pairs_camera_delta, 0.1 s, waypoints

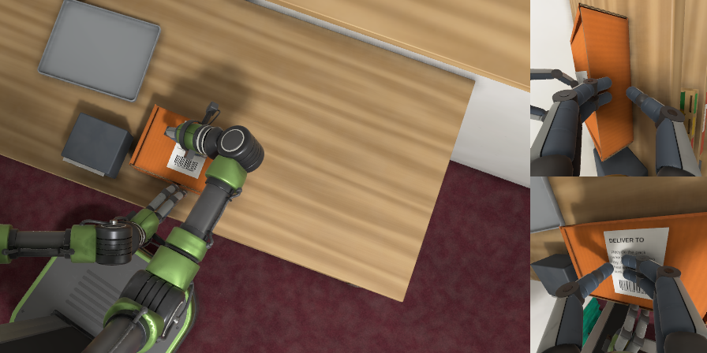R -179 -78 1467, -31 1 95, 87 40 28, 11, tips 0 -16 145, 12 12 145, -12 13 146. L -204 47 1493, 55 -56 62, -34 53 78, 20, tips 0 20 146, 12 -18 147, -12 -16 146. Base. Camera 2309, 0 -15 -99

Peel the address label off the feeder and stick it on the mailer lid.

R: position x=-10 y=+30 z=+0 rotation rx=-0.4 ry=-0.4 rz=+0.1 grip=+6 thumb thumb_x=+0 thumb_y=-1 thumb_z=+0 index index_x=+0 index_y=+4 index_z=+2 middle middle_x=+0 middle_y=+10 middle_z=+3 | L: position x=+0 y=+0 z=+0 rotation rx=+0.0 ry=+0.0 rz=+0.6 grip=-1 thumb thumb_x=+0 thumb_y=+0 thumb_z=+0 index index_x=+0 index_y=+1 index_z=+0 middle middle_x=+0 middle_y=-2 middle_z=+1 | base forward=+0 left=+0 turn_left=+0.0
